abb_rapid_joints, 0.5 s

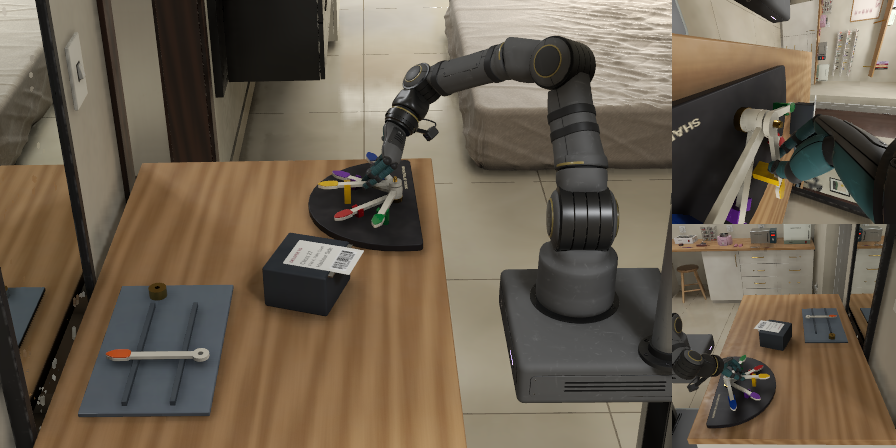R joints 92 36 47 93 29 75 -166, 413 -246 895, 66 5 -75, -4 100 3, 1, tips 13 29 104, 13 49 106, 6 37 53. Torso joints 431. Base. Camera 398 1547 1852, 4 -86 -50, -100 -2 -3
MoveAbsJ [91.6,35.9,47.1,92.9,29.1,74.5,-165.8], vmax, fine, tool0;
g_MoveTo 1.1;
Set_thumb [12.9,29.3,104.5];
Set_index [13.4,48.9,105.5];
Set_middle [5.7,37.1,53.3];
Set_torso [431.2];
Set_base [0.0,0.0,0.0];

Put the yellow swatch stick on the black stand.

MoveAbsJ [91.6,35.9,47.1,93.1,29.2,74.3,-165.9], vmax, fine, tool0;
g_MoveTo 7.2;
Set_thumb [12.6,24.4,104.7];
Set_index [12.3,53.4,105.7];
Set_middle [5.7,37.1,53.2];
Set_base [0.0,0.2,0.0];
